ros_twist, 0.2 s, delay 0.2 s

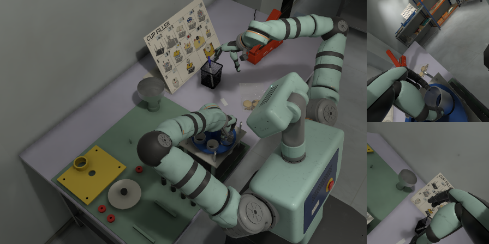R 475 -240 1096, 0 0 -100, 100 0 0, 81, tips 13 -10 103, 18 89 104, 3 90 105. L 344 -71 948, 0 0 -100, 0 100 0, 26, tips 13 -12 105, 13 -63 105, 6 -37 53. Base. Camera -29 643 1993, 40 -49 -78, -78 -62 -1

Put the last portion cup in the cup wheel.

right_twist: {linear: {x: 0.000, y: 0.000, z: 0.000}, angular: {x: 0.00, y: 0.00, z: 0.00}}
right_gripper: {position: 0.081}
right_thumb: {thumb_x: 0.000, thumb_y: 0.000, thumb_z: 0.000}
right_index: {index_x: 0.000, index_y: 0.000, index_z: 0.000}
right_middle: {middle_x: 0.000, middle_y: 0.000, middle_z: 0.000}
left_twist: {linear: {x: 0.000, y: -0.002, z: -0.002}, angular: {x: 0.00, y: 0.00, z: 0.00}}
left_gripper: {position: 0.010}
left_thumb: {thumb_x: 0.000, thumb_y: 0.000, thumb_z: 0.000}
left_index: {index_x: 0.000, index_y: 0.000, index_z: 0.000}
left_middle: {middle_x: 0.000, middle_y: 0.000, middle_z: 0.000}
cmd_vel: {linear: {x: 0.000, y: 0.000}, angular: {z: 0.00}}
